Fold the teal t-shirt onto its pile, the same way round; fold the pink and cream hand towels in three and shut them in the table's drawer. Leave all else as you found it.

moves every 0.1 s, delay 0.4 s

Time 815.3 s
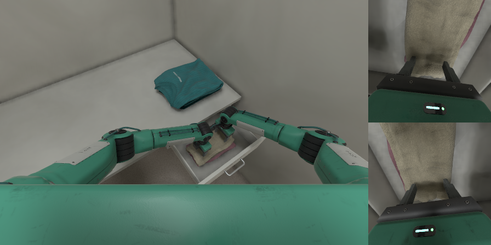C557 R555715366499600500443500582072e607617301 L522715343500600500557500418072e443626308 E500557

R506502503 L493502495
R508501505 L491502494
R509501506 L490501493
R510501507 L488501492
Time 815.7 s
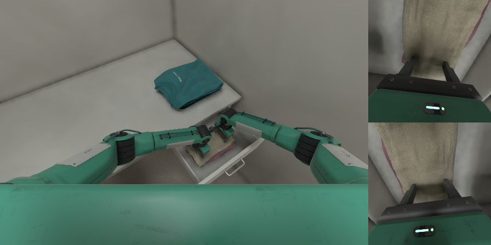C557 R557719367499600500444500583072e605618301 L521719342500600500557500418072e443627307 E500557

R511501508 L488502491
R512501507 L489502492
R511500506 L491500493
R509500505 L492499494
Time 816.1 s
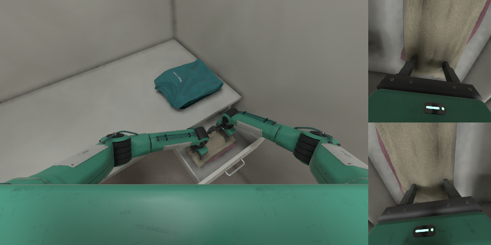C557 R560720369499600500444500583072e604618302 L518720340500600501557500418072e439628306 E500557

R506499503 L495499496
R504496502 L496496498
R503491501 L498490498
R502484500 L498483499
